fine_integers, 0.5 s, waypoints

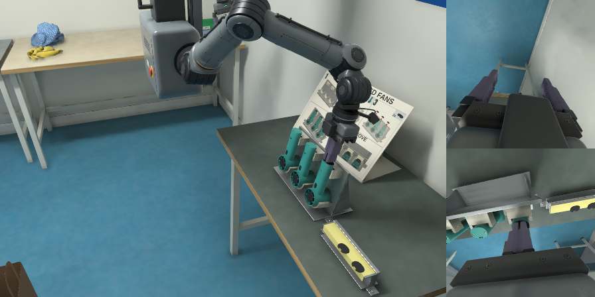R 306 -665 200, -14 1 -99, -2 -100 -1, 3. L 381 398 300, 13 -13 -98, 99 3 13, 94. Base. Camera -272 -1353 788, 28 78 -55, 94 -34 0
30559,-66483,20026,-31234,367,2194,302,38089,39782,30029,20764,21122,-3,9400,0,0,0

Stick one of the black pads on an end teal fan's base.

30332,-66274,18873,-31250,361,2149,651,38101,39783,30033,20763,21121,-3,9400,-2,-2,0
